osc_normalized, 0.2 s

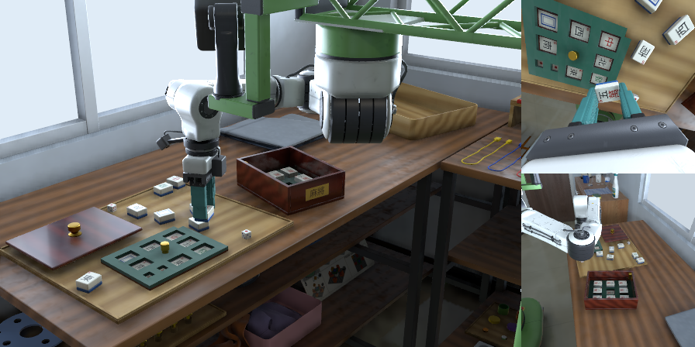R 641 68 100, 0 1 -100, 44 -90 -1, 39. Base. Camera -253 926 675, 60 -70 -38, -76 -65 -1

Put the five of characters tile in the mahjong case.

[0.055, -0.354, 0.036, 0.000, 0.001, -0.584, 0.40, 0.000, 0.000, 0.000]
